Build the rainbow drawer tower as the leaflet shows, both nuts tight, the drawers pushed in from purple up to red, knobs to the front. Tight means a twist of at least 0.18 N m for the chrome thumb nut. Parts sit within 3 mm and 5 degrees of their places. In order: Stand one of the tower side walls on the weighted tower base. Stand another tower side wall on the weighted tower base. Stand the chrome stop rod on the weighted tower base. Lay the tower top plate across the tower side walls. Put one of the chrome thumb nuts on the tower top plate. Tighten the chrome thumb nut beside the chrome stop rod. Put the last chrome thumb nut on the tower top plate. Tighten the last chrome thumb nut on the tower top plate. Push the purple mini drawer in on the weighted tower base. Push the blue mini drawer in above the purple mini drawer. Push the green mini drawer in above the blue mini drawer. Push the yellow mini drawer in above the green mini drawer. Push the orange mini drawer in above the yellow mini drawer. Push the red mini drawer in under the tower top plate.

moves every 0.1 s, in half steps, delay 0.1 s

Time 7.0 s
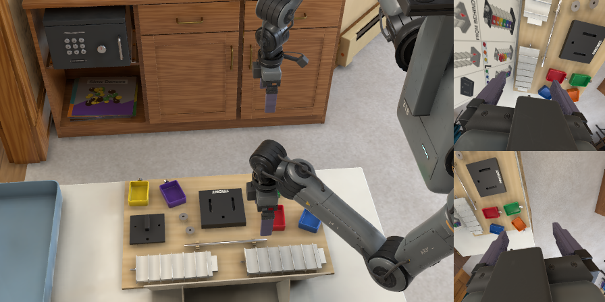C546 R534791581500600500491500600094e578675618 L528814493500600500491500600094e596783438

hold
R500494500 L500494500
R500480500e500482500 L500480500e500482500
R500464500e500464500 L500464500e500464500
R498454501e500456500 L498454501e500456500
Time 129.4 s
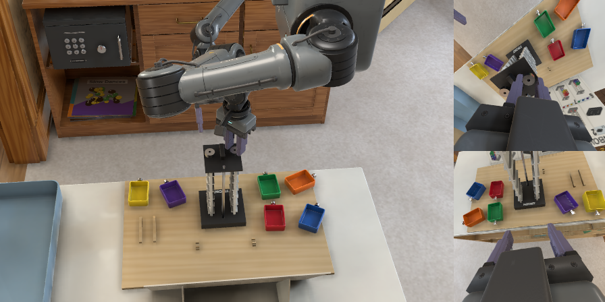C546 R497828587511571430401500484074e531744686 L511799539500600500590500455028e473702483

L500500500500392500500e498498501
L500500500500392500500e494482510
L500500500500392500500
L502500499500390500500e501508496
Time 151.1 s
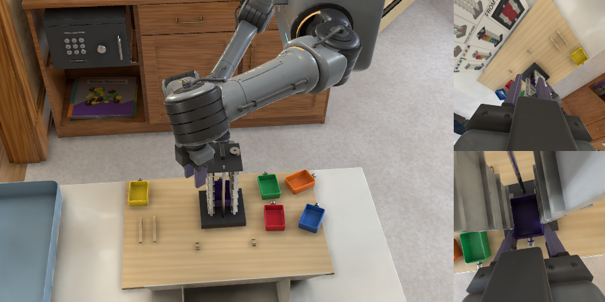C546 R501851552505587451400501491067e527767653 L485793506500600500437500578032e491681445

hold
hold
R498504515
R495508543
R494510547500500500466
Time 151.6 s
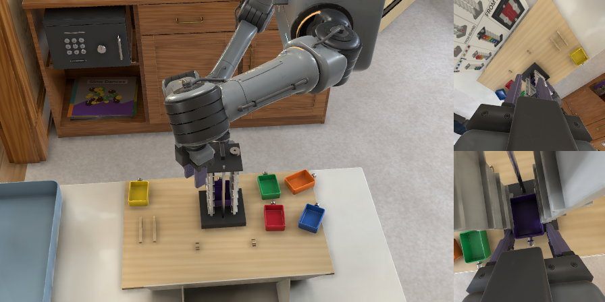C546 R501852554505587450400501491068e527766656 L485793505500600500437500578032e491681445

R499506525
hold
hold
hold
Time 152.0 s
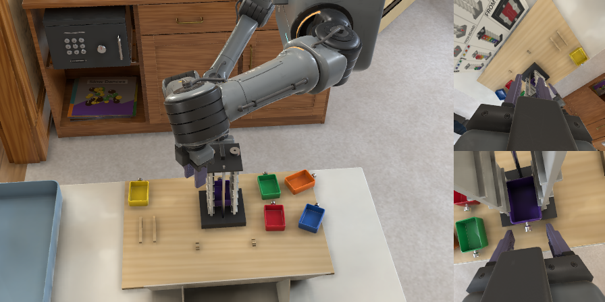C546 R501853559505587450400501491059e528765658 L485793506500600500437500578032e491681445

hold
hold
hold
R501500487
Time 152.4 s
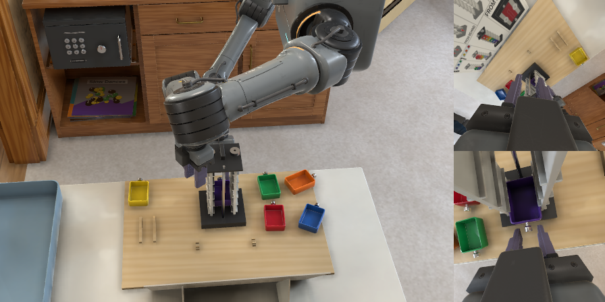C546 R501853559505587450400501491034e528765658 L485793506500600500437500578032e491681445

R503500466
R505500457
R504500468
R502500485
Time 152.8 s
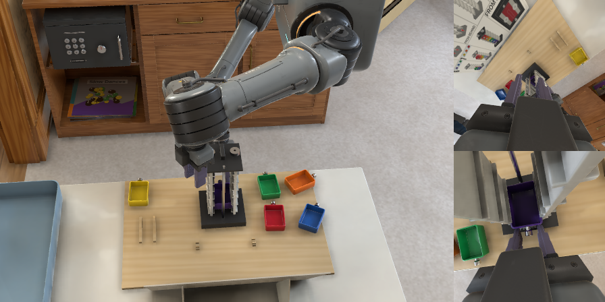C546 R501853552505587450400501491034e527767652 L485793506500600500437500578032e491681445

hold
hold
hold
R505496542500502500500
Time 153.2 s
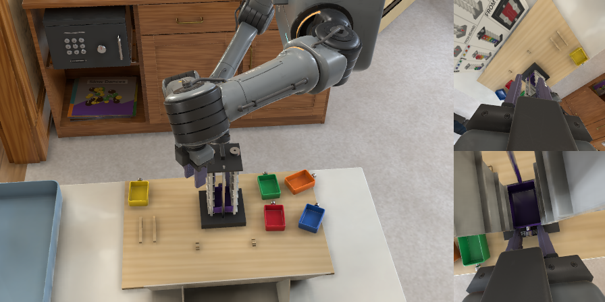C546 R501853551505587450400501491034e527767652 L485793506500600500437500578032e491681445

R518488580498504501500
R552476569496510501500
R584464525494516500500
R600462495492520500500
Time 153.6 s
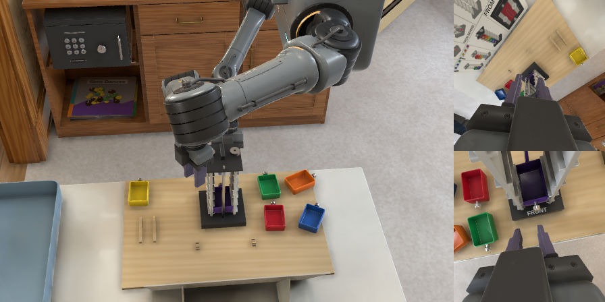C546 R509849563502586449400500497034e533763664 L485793506500600500437500578032e491681445

R601466489492522502540
R597478475494520502500e572492511
R595488459494520502500e569504487
R593492445492520502500
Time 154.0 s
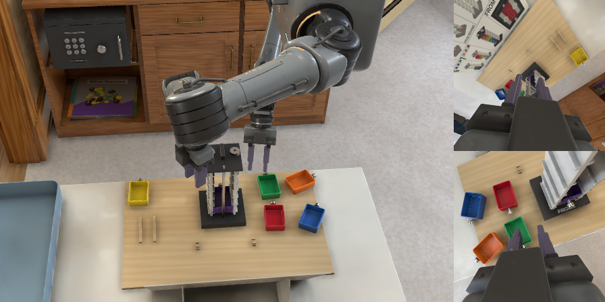C546 R534842558492583444401500514036e554760669 L485793506500600500437500578032e491682445

R595498445492520502500
R590500444492520502500
R590498444495520504500
R590498444495520504500
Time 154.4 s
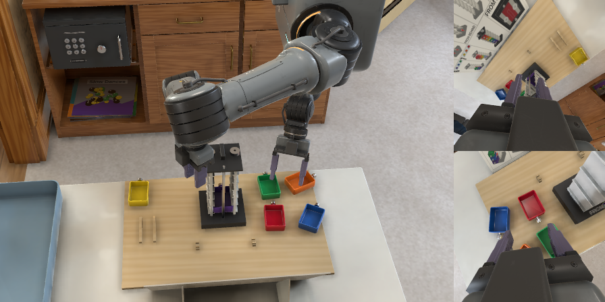C546 R554842545482579442404500529074e571762658 L485793506500600500437500578032e491681445

R589502446494518502500
R571516455494514502500
R547530468496510501500
R523524485498506501500
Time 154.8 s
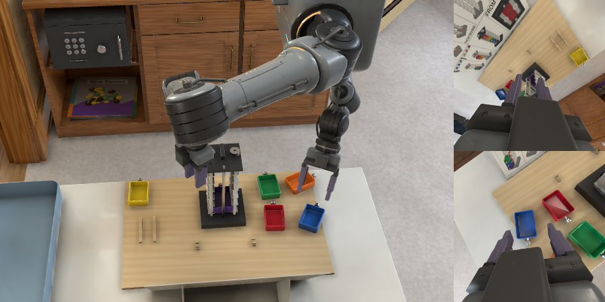C546 R569844536475577441408500539074e581762648 L485793506500600500437500578032e491681445

R507512496
R501506502
hold
R500502500
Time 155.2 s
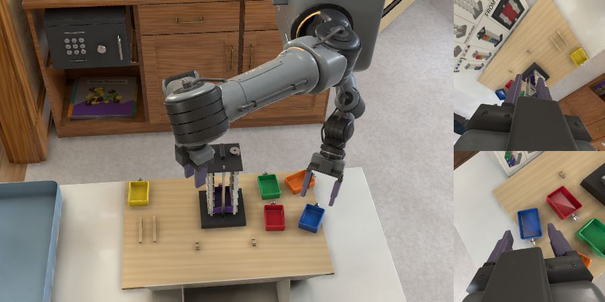C546 R571847535474577441409500541074e583762644 L485793506500600500437500578032e491681445

hold
hold
hold
R500532500
R501562502
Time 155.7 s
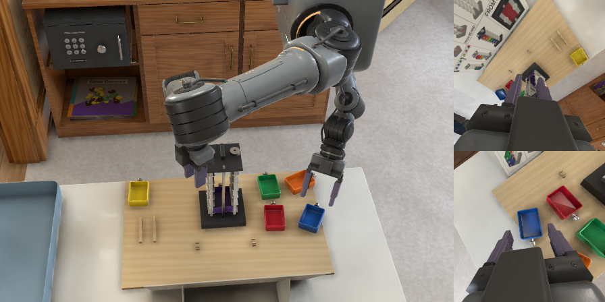C546 R571848535474577441409500541074e582763643 L485793506500600500437500578032e491681445

R498558501
R500540500
R501522502
hold
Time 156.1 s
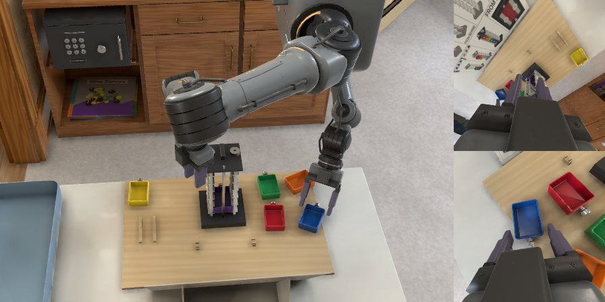C546 R571859535474577441409500541074e581765638 L485793506500600500437500578032e491681445

hold
R500500500500500500460
R500500500500500500460
R500500500500500500460
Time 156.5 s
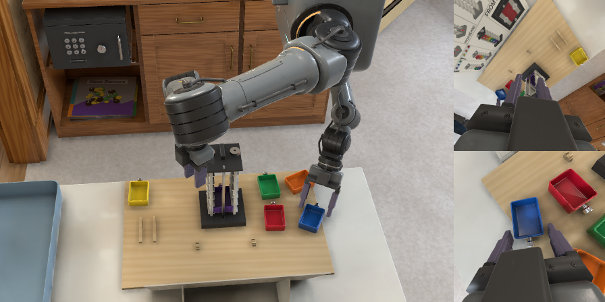C546 R571860535474576441409500541070e581765638 L485793506500600500437500578032e491681445

R500500500500500500460
R500500500500500500460
R502500499500500500490
R502500499500500500490
R500500500500500500490
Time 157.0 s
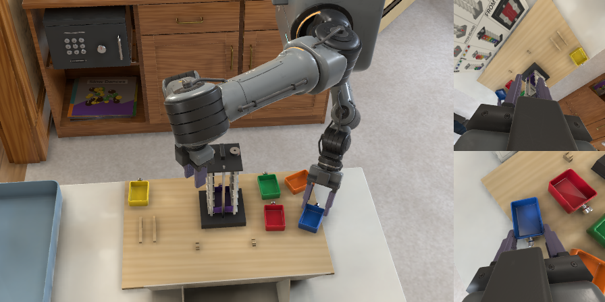C546 R571860535474576441409500541057e581765638 L485793506500600500437500578032e491681445

hold
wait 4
R487466512500496500500
R468436528500492500500e480492570
R443450549500488500500e457492583
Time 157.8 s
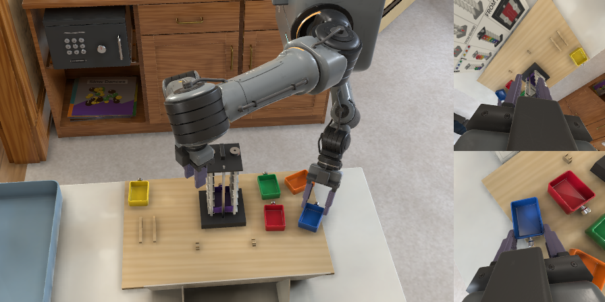C546 R569854536475577441408500539057e579764646 L485793505500600500437500578032e491682445

R423478561500484500500
R414490565500482500500
R415492567498482501500
R417494567498482501500
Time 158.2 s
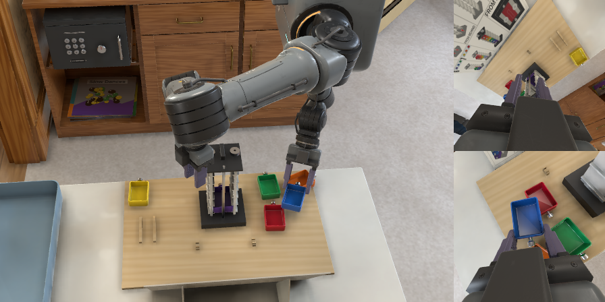C546 R552849550483577438404500527057e565761663 L485793506500600500437500578032e491681445

R417494569500482500500
R417492567500482500500
R416492565500482500500
R412490556500482500500
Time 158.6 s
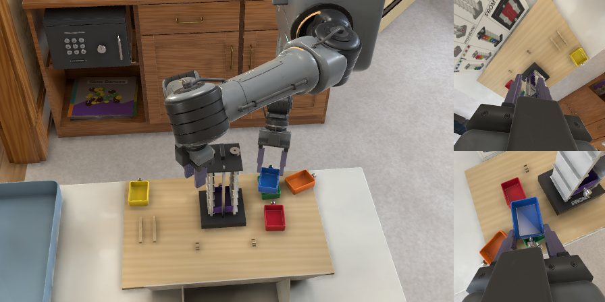C546 R536848563490577437401500515057e553757674 L485793506500600500437500578032e491681445

R406488543499480498500
R398484522499480498500
R397482504500482500500
R409484486500484500500
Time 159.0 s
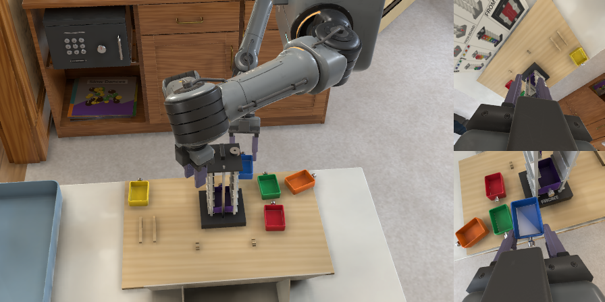C546 R512844573501577436400500499057e533752678 L485793506500600500437500578032e491681445

R427486477500486500500
R457492479
R486498487
hold
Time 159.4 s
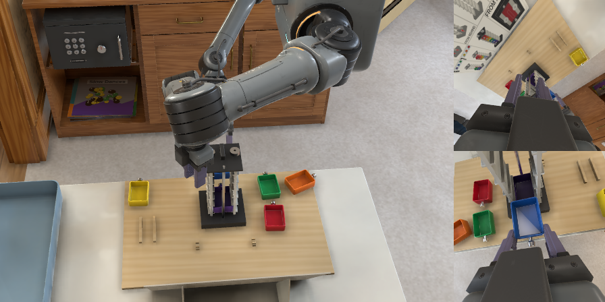C546 R499842569506577436400500491057e526754674 L485793506500600500437500578032e491681445

R501500498
hold
hold
hold
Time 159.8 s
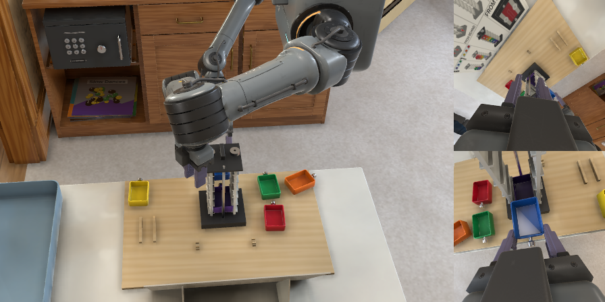C546 R499842569506577436400500491057e526755674 L485793506500600500437500578032e491681445

R502500491498500499500
R501500483e489506491
R501500475
R502500470
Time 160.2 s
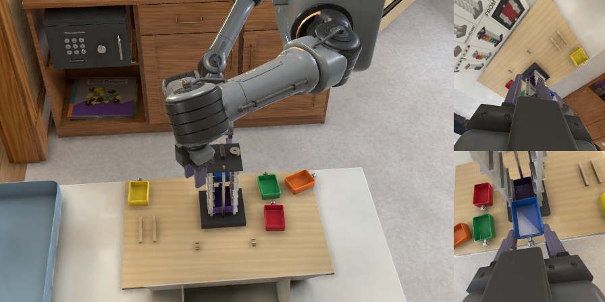C546 R500842565506576435400500491057e524756672 L485793506500600500437500578032e491682445

R506500461
R506500453
R503502449
R504500453
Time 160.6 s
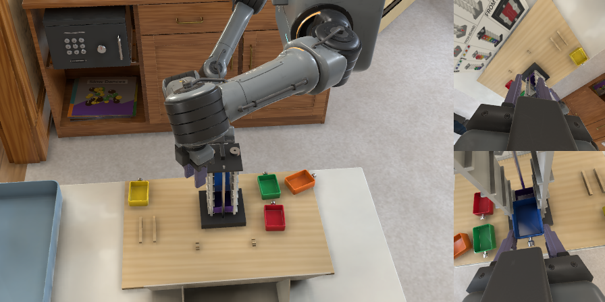C546 R501842557506576435400500491057e524759667 L485793506500600500437500578032e491682445

R505500472
R502500491
hold
hold
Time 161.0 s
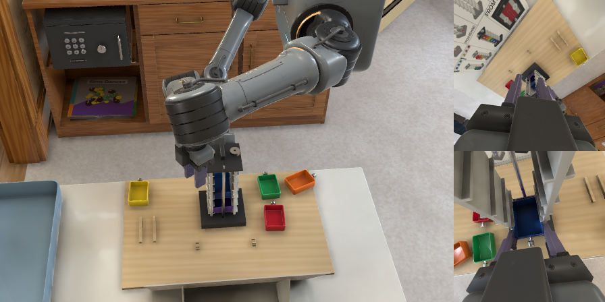C546 R501842552506576436400500491057e523762662 L485793506500600500437500578032e491682445

R500500500500498500511
hold
R500500500500500500500
hold
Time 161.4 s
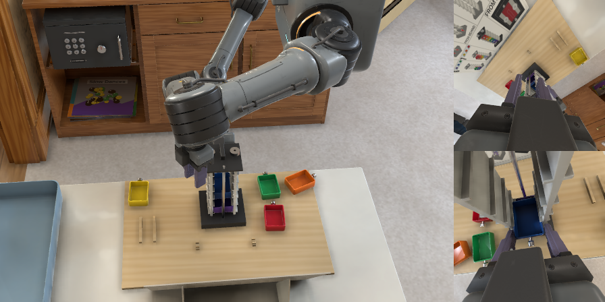C546 R501842552506576436400500490068e523762662 L485793506500600500437500578032e491682445

R501502504
R497512528
R494520547
R498514536
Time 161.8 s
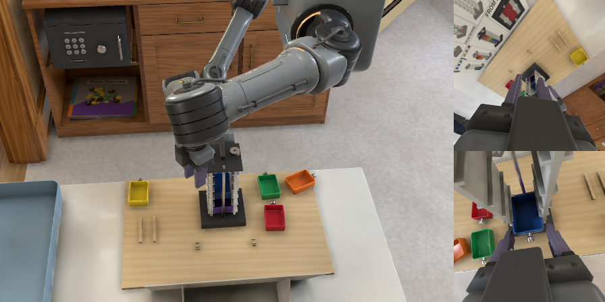C546 R501845557506576436400500491068e523760665 L485793506500600500437500578032e491682445

R499504511
hold
R498500501502500499466
hold
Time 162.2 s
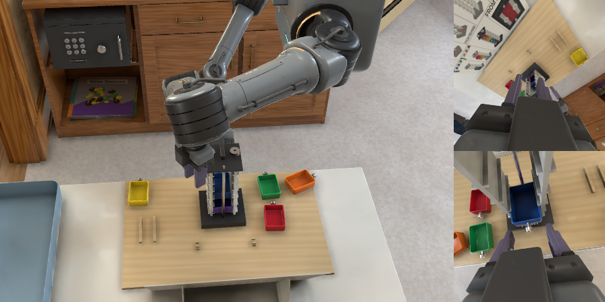C546 R500845559506577436400501491068e524760666 L485793506500600500437500578032e491682445

hold
hold
hold
hold
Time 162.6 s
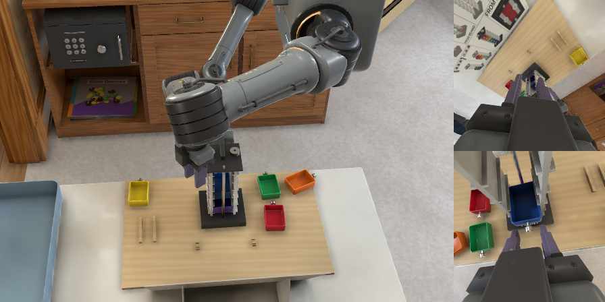C546 R500845559507577436400501491034e523760666 L485793506500600500437500578032e491682445

R501500496
R504500476
R505500457
R504500462
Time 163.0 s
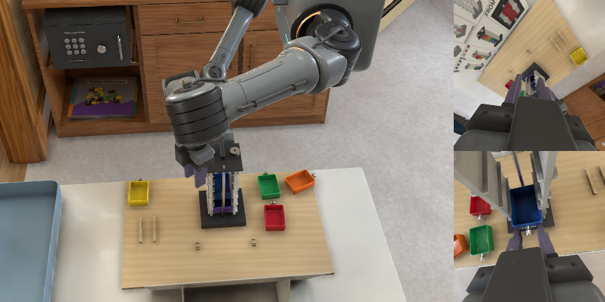C546 R501845555507577436400501491034e523761664 L485793506500600500437500578032e491682445

R502500479
R502500491
hold
hold
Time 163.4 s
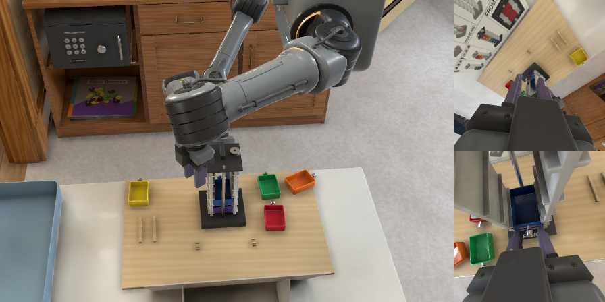C546 R501845551507577436400501491034e523763660 L485793506500600500437500578032e491682445

hold
R503498541
R513498575
R546496568500498500500
R579492530498494501500
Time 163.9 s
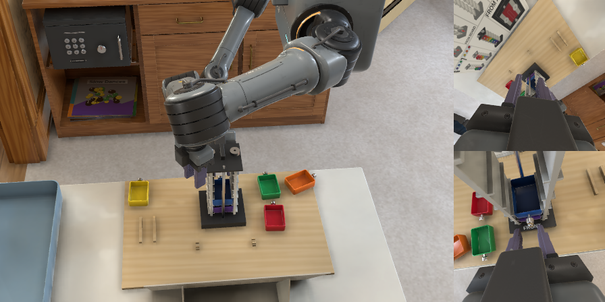C546 R504845561506577436400501491034e527758669 L485793506500600500437500578032e491682445

R598490510498494501500
R598492510501496502540
R597492513500496500500
R592494510500494500500
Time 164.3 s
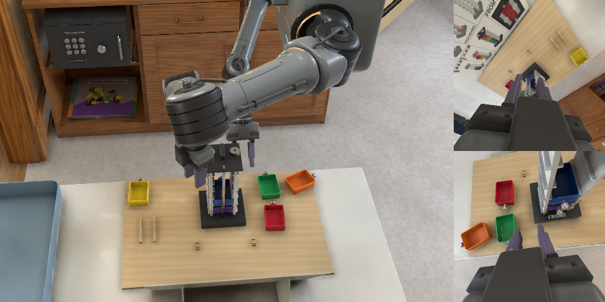C546 R525843564509577436401500486034e537756676 L485793506500600500437500578032e491682445

R564512505
R534528501
R513524501
R504512501
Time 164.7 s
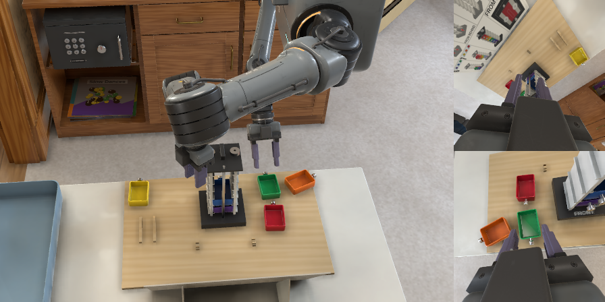C546 R537845565510577437401500484058e541756676 L485793506500600500437500578032e491682445

R500504500
hold
R498502501
hold
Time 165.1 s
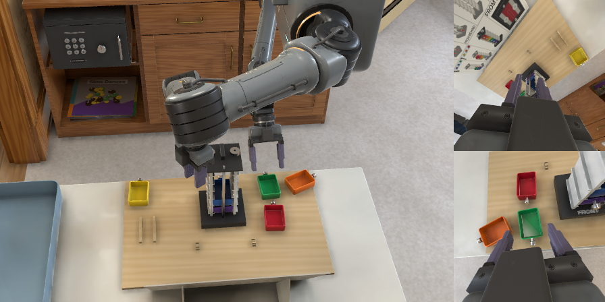C546 R537847565510577436401500484074e542756675 L485793506500600500437500578032e491682445

R500500500
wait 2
R500532500500498500500
R500562500e492520471
R499558496
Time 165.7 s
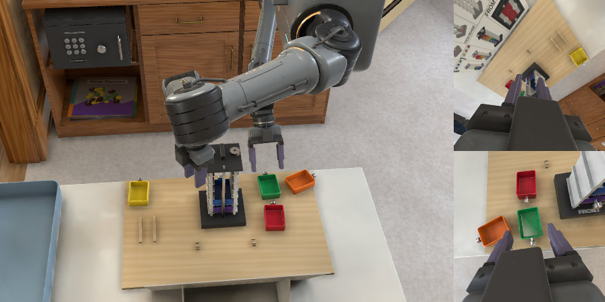C546 R537850566510577437401500484074e541757674 L485793506500600500437500578032e491682445

R498540501
R501522502
hold
hold
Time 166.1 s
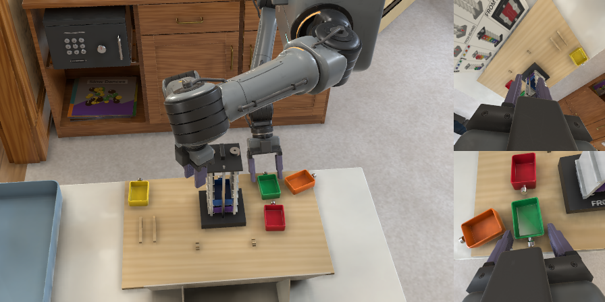C546 R537860565511576436401500483074e541761669 L485793506500600500437500578032e491681445

R500500500500500500460
R500500500500500500460
R500500500500500500460
R500500500500500500460
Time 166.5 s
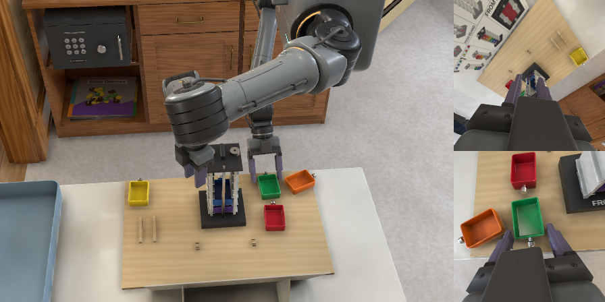C546 R537860565511576436401500483057e541761669 L485793506500600500437500578032e491681445

R500500500500500500460
R500500500500500500490
R500500500500500500490
R500500500500500500490
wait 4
R489460505496500499500
R474422511489502497500
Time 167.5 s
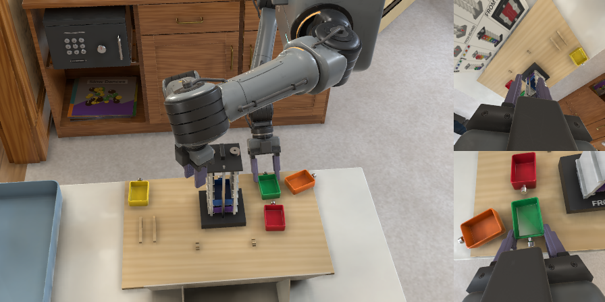C546 R537859565511576436401500483057e541761669 L485793506500600500437500578032e491681445

R450428522476504496500
R432448525467504495500
R422456524472504495500
R418460519482504497500
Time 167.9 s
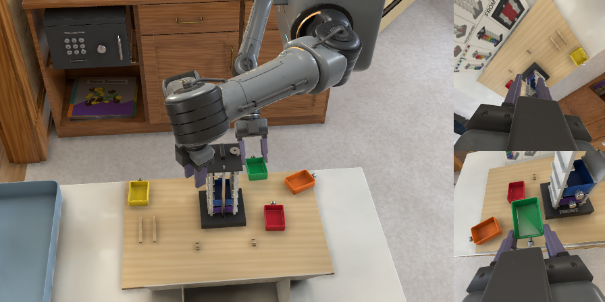C546 R525844570511563423401500486057e537753678 L485793506500600500437500578032e491681445

R416466511506504500500
R414470503526506503500
R421474493532504504500
R436478485528504503500
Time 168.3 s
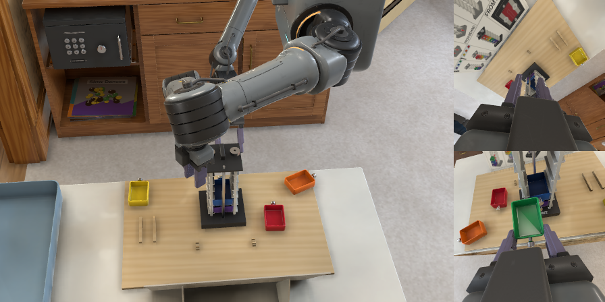C546 R506837572507569428401500490057e530750681 L485793506500600500437500578032e491681445

R464486483517502501500
R490496488
R500500494
hold
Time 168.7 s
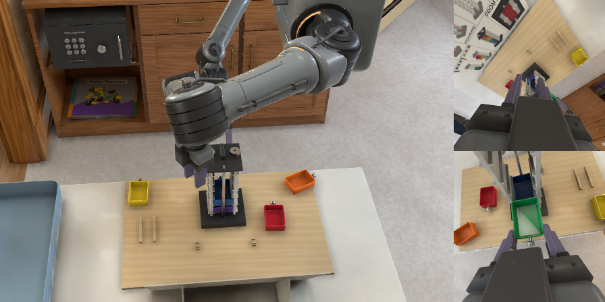C546 R499834569506577436400500491057e523751677 L485793506500600500437500578032e491681445

hold
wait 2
R501502496
R501502489
R503500487
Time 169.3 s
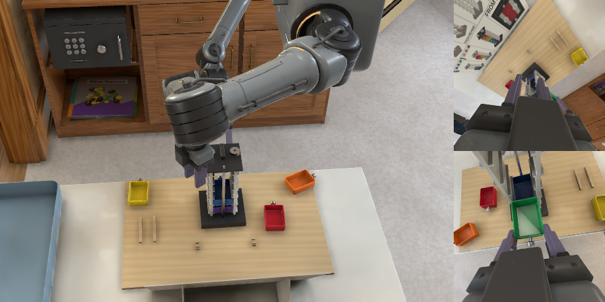C546 R500835568506577436400500491057e523752676 L485793506500600500437500578032e491681445

R503500487
R503500481
R502500470
R503500460
